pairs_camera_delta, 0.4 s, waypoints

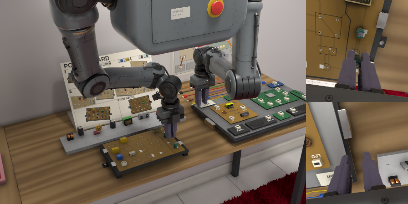R 208 -3 1535, 2 87 49, -90 23 -38, 22. L 68 126 1395, 2 87 49, 90 -23 37, 11. Base. Camera 840, -2 -87 -49

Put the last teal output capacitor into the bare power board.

R: position x=+0 y=+0 z=+0 rotation rx=+0.1 ry=+0.1 rz=+0.1 | L: position x=-1 y=+12 z=+5 rotation rx=+0.0 ry=+0.4 rz=+0.2 grip=-11 | base forward=-1 left=+0 turn_left=+0.0
